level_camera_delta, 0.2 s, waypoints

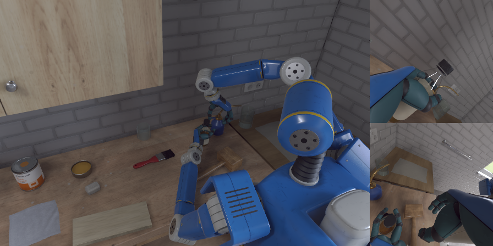R 165 694 975, -17 97 14, 98 18 -7, 49, tips 15 15 124, 21 79 125, 4 79 125. L 163 840 1081, 85 -1 53, 53 5 -85, 6, tips 22 -36 122, 25 -68 125, 5 -46 108. Base. Camera 995, 2 59 80, 100 -3 0

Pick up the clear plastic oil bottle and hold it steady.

R498507502500500500501t500500500i500500500m500500500 L509479456507489505494t502474490i499510499m501509492 B500500500
